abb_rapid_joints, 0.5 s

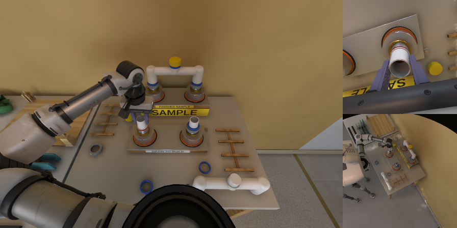R joints -86 94 83 121 -97 -94 -39, 613 177 945, 0 1 -100, -5 100 1, 37. Torso joints 631. Base. Camera 248 9 1420, 66 8 -75, 11 -99 0
MoveAbsJ [-86.0,94.3,83.3,121.2,-96.6,-93.7,-38.5], vmax, fine, tool0;
g_MoveTo 36.7;
Set_torso [631.0];
Set_base [0.0,0.0,0.0];

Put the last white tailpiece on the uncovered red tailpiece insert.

MoveAbsJ [-86.0,94.1,83.7,121.3,-96.2,-93.6,-38.6], vmax, fine, tool0;
g_MoveTo 49.7;
Set_base [0.1,0.0,0.0];
